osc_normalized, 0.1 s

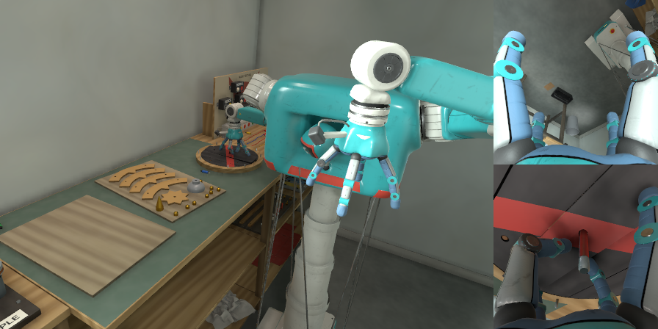R -330 -546 893, 2 5 -100, -100 3 -2, 24, tips 0 -15 119, 83 0 118, 0 22 121, -84 0 118. L 483 124 1243, 0 0 -100, 0 -100 0, 126, tips 0 73 123, 73 0 123, 0 -73 123, -73 0 123. Base. Camera 1025 177 1504, -83 -40 -40, -46 89 7

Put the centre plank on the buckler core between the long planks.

[0.004, 0.002, -0.001, 0.000, 0.000, 0.000, 0.24, 0.000, 0.000, 0.000, 0.007, 0.000, -0.013, 0.000, 0.013, 0.007, 0.000, 0.000, 0.000, 0.002, 0.000, -0.001, 0.000, 0.000, 0.000, -1.00, 0.000, 0.000, 0.000, 0.000, 0.000, 0.000, 0.000, 0.000, 0.000, 0.000, 0.000, 0.000, 0.000, 0.000, 0.000]
